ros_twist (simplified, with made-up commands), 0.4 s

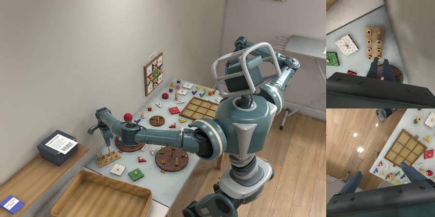R 390 -429 302, 0 1 -100, 42 91 1, 110. L 576 413 97, 0 0 -100, 97 -25 0, 15. Base. Camera -520 916 1241, 61 -50 -61, -64 -77 -1

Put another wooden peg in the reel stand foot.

right_twist: {linear: {x: 0.000, y: 0.000, z: 0.000}, angular: {x: 0.00, y: 0.00, z: 0.00}}
right_gripper: {position: 0.110}
left_twist: {linear: {x: 0.000, y: 0.000, z: -0.027}, angular: {x: 0.00, y: 0.00, z: 0.00}}
left_gripper: {position: 0.015}
cmd_vel: {linear: {x: 0.000, y: 0.000}, angular: {z: 0.000}}
